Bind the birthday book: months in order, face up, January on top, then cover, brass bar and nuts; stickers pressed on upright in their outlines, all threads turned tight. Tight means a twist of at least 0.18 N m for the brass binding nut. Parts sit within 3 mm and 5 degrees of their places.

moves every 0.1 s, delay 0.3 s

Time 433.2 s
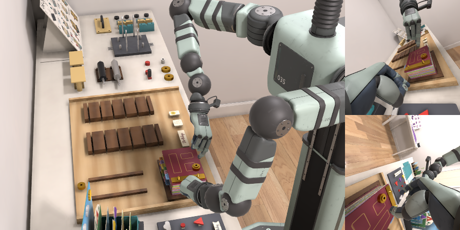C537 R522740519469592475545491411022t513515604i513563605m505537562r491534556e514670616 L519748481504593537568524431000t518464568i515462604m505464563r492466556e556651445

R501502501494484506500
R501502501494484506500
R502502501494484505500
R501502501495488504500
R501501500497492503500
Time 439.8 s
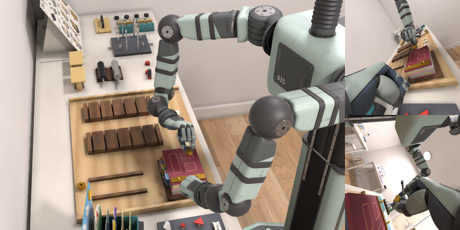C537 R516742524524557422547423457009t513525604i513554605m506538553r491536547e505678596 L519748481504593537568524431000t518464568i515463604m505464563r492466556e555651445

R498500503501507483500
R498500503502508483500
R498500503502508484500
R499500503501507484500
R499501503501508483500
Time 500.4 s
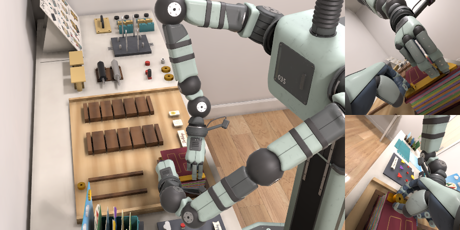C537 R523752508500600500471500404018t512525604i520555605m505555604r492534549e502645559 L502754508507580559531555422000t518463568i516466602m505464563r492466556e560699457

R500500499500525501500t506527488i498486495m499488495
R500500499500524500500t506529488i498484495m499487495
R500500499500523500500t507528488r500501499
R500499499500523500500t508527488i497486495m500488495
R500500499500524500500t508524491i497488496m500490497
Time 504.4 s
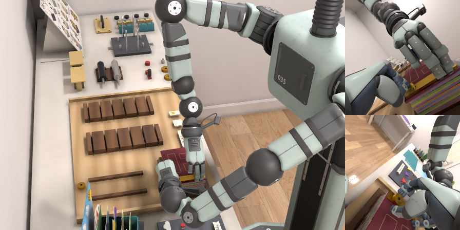C537 R523752508500600500531500405031t513517604i520561605m506561605r492534555e503642560 L502754508507580559532555422000t518463568i516466602m505464563r492466556e560698457

R502500501501445500500
R502499501501446500500
R502499500501446499500 Li500503499
R501500501501453499500
R501500501500475500500 Li501504498
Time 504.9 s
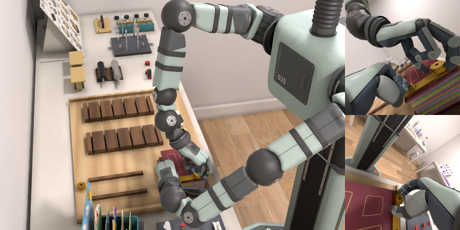C537 R523752508499600499598501478031t513517604i520561605m506561605r492534555e510641540 L502755508507580559531555422000t518463568i516466602m505464563r492466556e560698457

R501500501500493500500
hold
Li501505497
hold
R501499500i500499500m500498500
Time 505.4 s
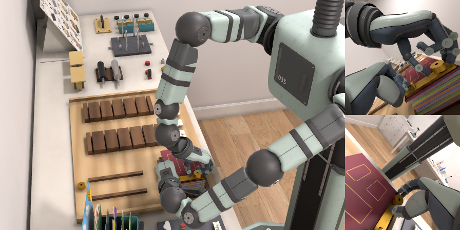C537 R523752508500600500598500522031t513517604i520561605m506561605r492534555e517643528 L502755508507580559532555422000t518463568i516466601m505464563r492466556e560698457

Rt500504500i500496500m500495500 Li501504498
R500498500500501500500i500495500m500494500
Rt500504500m500494500 Li501504498
R501499501500502500500t500504500i500495500m500499499
R500500501500515500500i500495500 Li501505498
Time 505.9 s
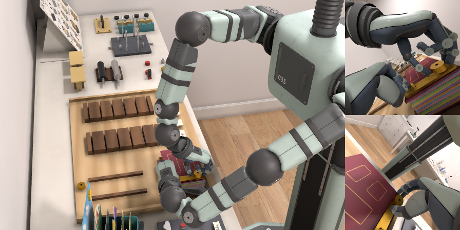C537 R523752508500600500598500521025t513520604i520558605m506557606r492534555e517642528 L502754508507580560531555422000t518463568i516467601m505464563r492466556e560698457

R500501500500533500500i500499500m499496499
R500501501500542500500t502513496i499495498m499491497r500500499
R500501501500544500500t503522492i498491496m499487495r500500497
R499500500499544500500t503525490i498488496m499485494 Li502505497
R499500499499544501500t504527489i498488496m499483493e486501539
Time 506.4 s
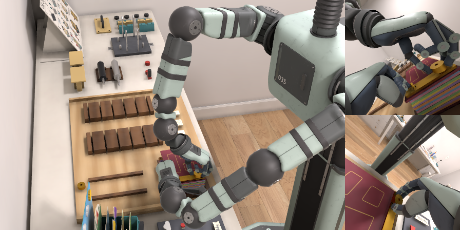C537 R523752508500600500596500472018t512524604i520553605m505555605r492534555e510642539 L502754508507580559531555422000t518463568i516468601m505464563r492466556e560698457

R499500498500544501500t506529486i498487495m499481491r500500498 Li501504498
R498500498500543500500t506531485i498486494m500480490r500500498 Li501502499
R497500499500529500500t507530486i498487495r500500498
R497500499500513501500t507529487i498488495m498481491r500500498
Rt507526488i498489496m494483493r500500498 Li500502499
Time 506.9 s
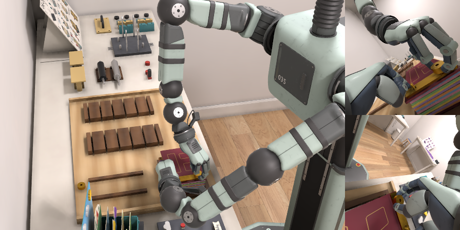C537 R524752508501600500547499412016t510525603i520552604m509556605r492534551e503642558 L502754508507580559531555422000t518463568i516468601m505464563r492466556e560698457

Rt508524490i498491497m495484494r500501498 Li500501499
R497500499t506522491m499484493
R498500499500505501500r500501499 Li500500499
R498501499500524501500t504521492i499491497r500501499 Li499500500
R498501499500544501500t504520492m500486494
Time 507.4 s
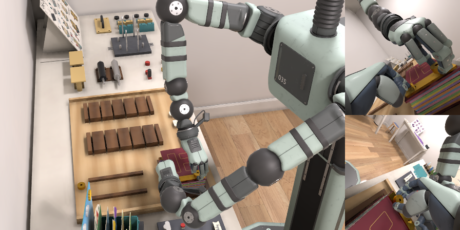C537 R524752508501600500542500409016t513525604i520553605m505555606r492534548e503642559 L502754508507580559531555422000t518463568i516467601m505464563r492466556e560698457

R498501500500553501500r500501499 Li500501500
R498501500500549501500e498511494
R498501500500530501500
Rt505522492m499485494
Rt506523491
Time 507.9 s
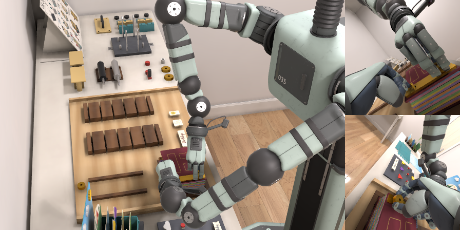C537 R524752507501600500467500406016t511524603i521551604m506555605r492536547e502646561 L502754508507580559532555422000t518463568i516466602m505464563r492466556e560698457

hold
R498501501500502501500
R499501501500510500500e500504496
R499501501501519500500
R499501501501522501500t508522492
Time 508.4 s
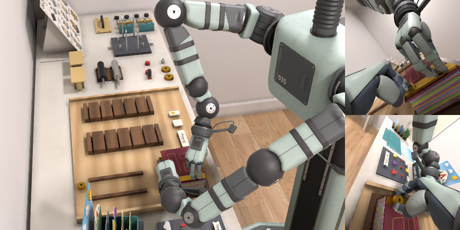C537 R524752507500600499462499408016t511524603i521552604m506555605r492536547e502646560 L502754508507580559532555422000t518463568i516467602m505464563r492466556e560698457

R499501501501522501500 Li499500500
R498501501501523500500t512521492i497493497
R499501501500524500500t513520493m498486494
R501500500500524500500t514520493m498488495
R501500500501524500500
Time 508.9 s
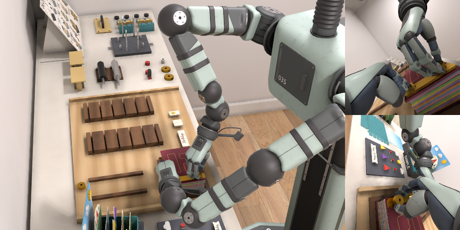C537 R523752508501600500430500429016t507525603i521552605m507554605r492536547e506647545 L502754508507580559531555422000t518463568i516466602m505464563r492466556e560698457

R502500500501524500500t516521492i497491497m498487494
R502500499500518501500i497489496m499491495 Li499499500
Rm500495497
hold
Rt515520492i498487496
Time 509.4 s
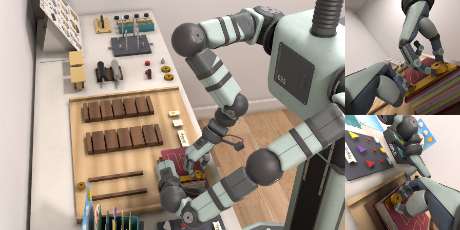C537 R522752509500600500407500462012t509527603i520554605m504548603r492536547e516652527 L502754508507580559531555422000t518463568i516468601m505464563r492466556e560698457

Rt512520492
Rt507510497i499494498m500498499
R503500495500501500500t499500500i500500499m499500500
R503499495500495500500t500499500i500501500m500501500e500495501
R503499496500485499500i500501500e492490513
R503500498500478499500t503500500i500501501m500501500e488484521 Li499500500
R502500499500476500500t503500500i500502500
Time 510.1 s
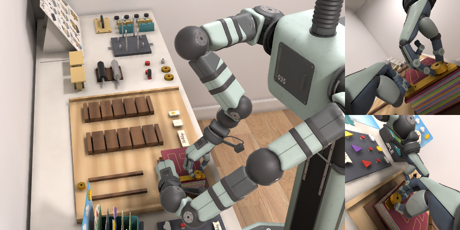C537 R523752509499600500407499463014t507525603i520555604m504549603r492536547e516651526 L502754508507580559532554422000t518463568i516467601m505464563r492466556e560698457

R502500499501476500500t504495500i500506500m500506500r500500501 Li500501500
R502499499501476500500t505494501i500506500m501509501r500499504
R502499499500477500500t506493501m501511501r500498505 Li500502499
R501499501500477500500t504496501i500501500m501507501r500498506
R500499501500476499500t501499501i500499500m501502501 Li500501499
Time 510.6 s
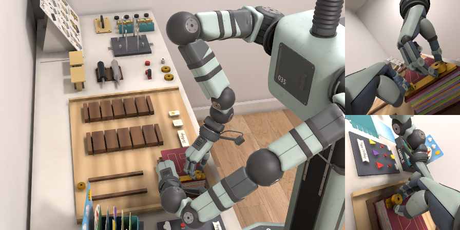C537 R523752508500600500429500430023t509522603i520559605m504554604r492536547e507645543 L502754508507580559532555422000t518463568i516467601m505464563r492466556e560698457

R500500500500469499500r500500503
R500500500500462500500r500500502
R500499500500457500500m500499500
R500499500500453500500e501495504 Li500502500
R501500500500450500500
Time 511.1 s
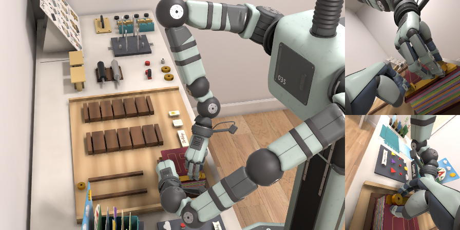C537 R523752508500600500472500404032t513517605i520561605m506562605r492534554e502644560 L502754508507580559532555422000t518463568i516467601m505464563r492466556e560698457

R501500500500450500500 Li500502499
R501500500500451499500 Li501502498
R501499501501450499500
R502499501501450500500 Li500501500
R502500501500451500500 Li499501500
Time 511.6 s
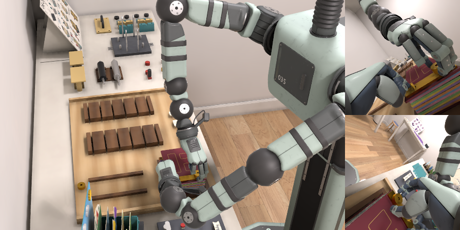C537 R523752508500600499565500424031t513517605i520561605m506561605r492534555e504641554 L502754508507580559531555422000t518463568i516467601m505464563r492466556e560698457

R502500501500451500500
R502500501500451500500
R501499501501464500500 Li500501499
R501499500501484500500
Li499501499
